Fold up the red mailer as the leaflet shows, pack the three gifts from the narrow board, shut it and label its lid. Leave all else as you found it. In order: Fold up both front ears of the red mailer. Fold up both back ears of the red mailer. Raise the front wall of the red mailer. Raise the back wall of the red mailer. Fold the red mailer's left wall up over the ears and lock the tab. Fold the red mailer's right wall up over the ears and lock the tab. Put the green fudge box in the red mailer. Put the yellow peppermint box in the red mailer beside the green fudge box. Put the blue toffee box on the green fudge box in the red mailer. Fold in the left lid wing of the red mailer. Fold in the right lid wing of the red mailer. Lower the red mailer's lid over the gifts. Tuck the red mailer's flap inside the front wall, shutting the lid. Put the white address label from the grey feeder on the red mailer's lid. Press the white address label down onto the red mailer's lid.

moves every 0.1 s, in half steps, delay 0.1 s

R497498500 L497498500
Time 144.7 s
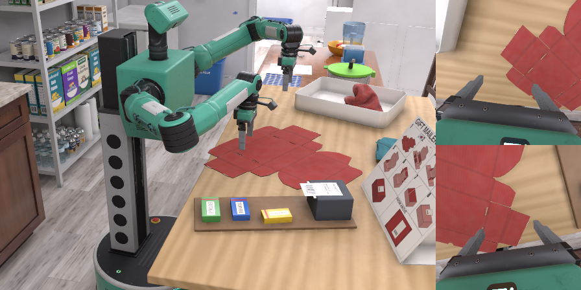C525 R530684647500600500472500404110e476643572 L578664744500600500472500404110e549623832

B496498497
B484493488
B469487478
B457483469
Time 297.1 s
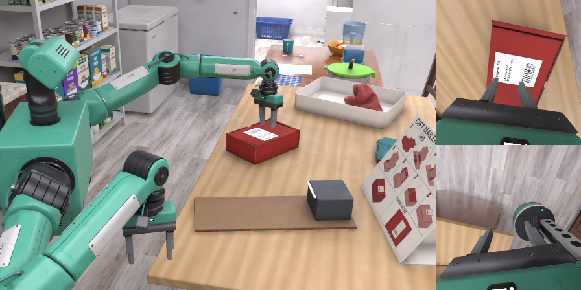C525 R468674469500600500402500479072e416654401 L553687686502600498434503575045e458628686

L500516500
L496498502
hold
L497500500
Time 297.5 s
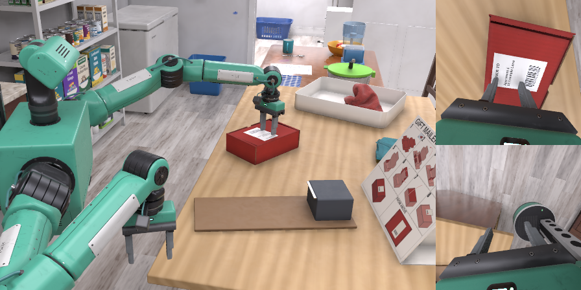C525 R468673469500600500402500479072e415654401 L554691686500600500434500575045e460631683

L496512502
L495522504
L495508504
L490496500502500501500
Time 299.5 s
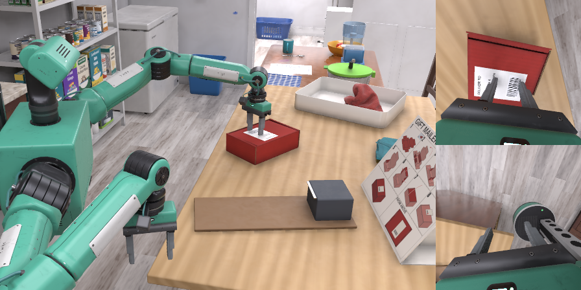C525 R468673469500600500402500479072e416654401 L540692687500600500434500575048e449627695

L498508499
L505496504
L530492526
L550492544
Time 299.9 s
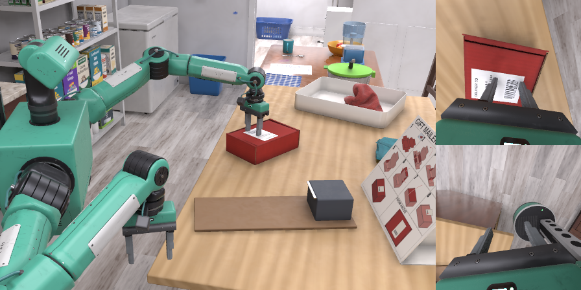C525 R468674469500600500402500479072e415654401 L540693688500600500434500575048e447627696

L539504535
L515516514
L498504503
L496496502
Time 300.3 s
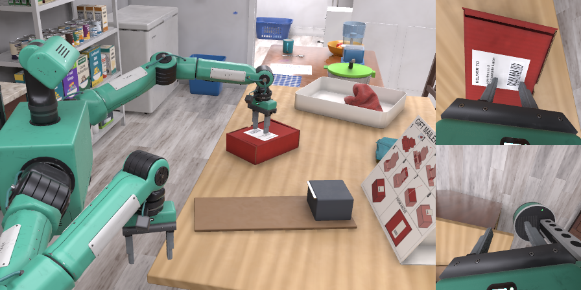C525 R468673469500600500402500479072e416654401 L547693694501600500434501575048e454631691

L499494502
hold
hold
hold
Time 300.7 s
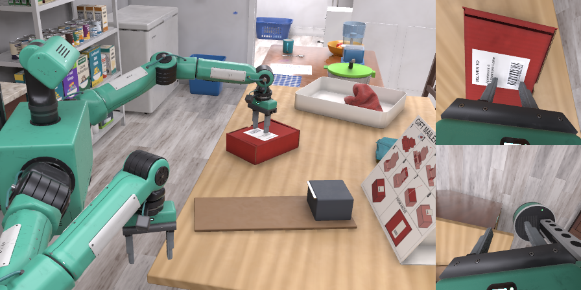C525 R468673469500600500402500479072e415654401 L547693694500600500434500575048e454631691

L496452502
L497406500
L498380499
L497384498e510456467
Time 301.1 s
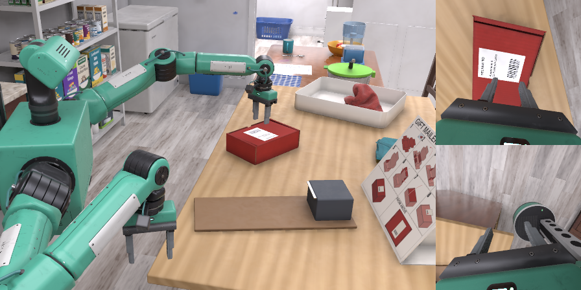C525 R468673469500600500402500479072e415654401 L547680694500600500434500575048e454627690

L498386499
L497386500500500500503
L497388500
L497394500
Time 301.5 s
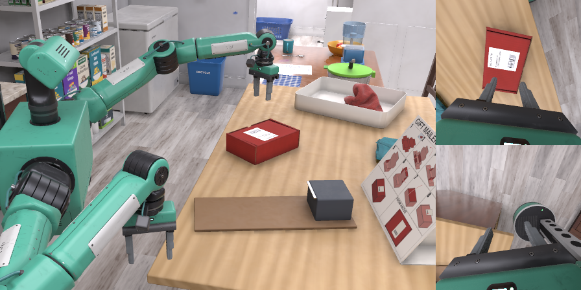C525 R468673469500600500402500479072e415654401 L547656694500600500434500575051e455618683

L498432499
hold
L496500502
hold
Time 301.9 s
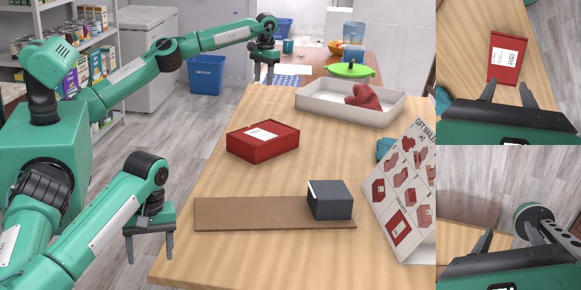C525 R468674469500600500402500479072e415654401 L547645693500600500434500575051e459614675

hold
hold
hold
hold
L496502502
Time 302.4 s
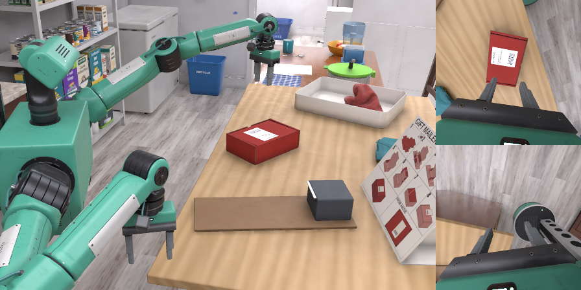C525 R468673469500600500402500479072e415654401 L547645694500600500434500575051e459614676

hold
hold
hold
L497498500
hold
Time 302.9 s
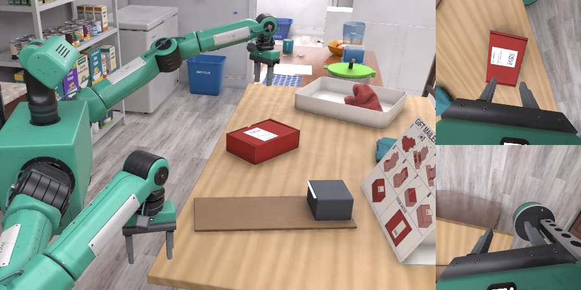C525 R468673469500600500402500479072e415654401 L547645694500600500434500575051e458614676

hold
hold
hold
hold
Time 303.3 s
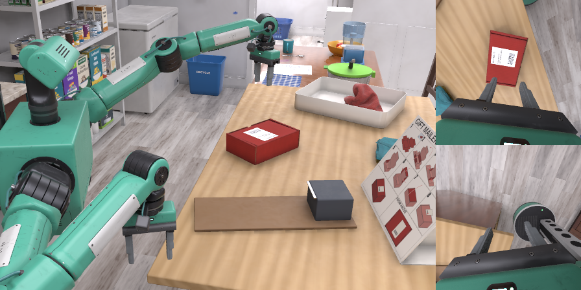C525 R468673469500600500402500479072e415654401 L547645694500600500434500575051e459614676

hold
hold
hold
hold
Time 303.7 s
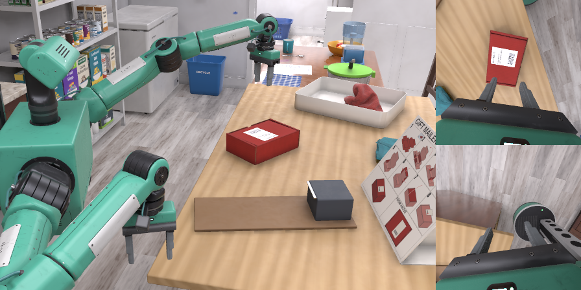C525 R468673469500600500402500479072e415654401 L547645694500600500434500575051e459614676

done
